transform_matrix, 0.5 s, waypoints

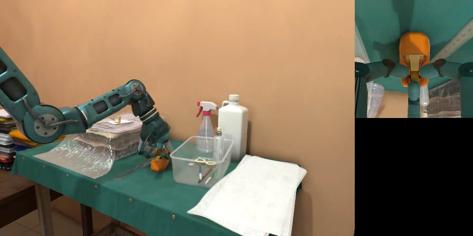R 593 -124 46, 43 20 -88, 4 97 23, 20, tips 0 -18 137, 16 9 136, -16 9 136. Camera -76 -643 351, 81 54 -21, 55 -83 0
matrix: -0.904 0.035 0.426 0.593 0.130 0.972 0.196 -0.124 -0.407 0.233 -0.883 0.046; gripper: 0.020; thumb: 0.000 -0.018 0.137; index: 0.016 0.009 0.136; middle: -0.016 0.009 0.136

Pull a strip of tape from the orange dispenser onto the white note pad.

matrix: -0.903 0.036 0.427 0.593 0.131 0.972 0.196 -0.124 -0.408 0.233 -0.883 0.041; index: 0.015 0.009 0.136
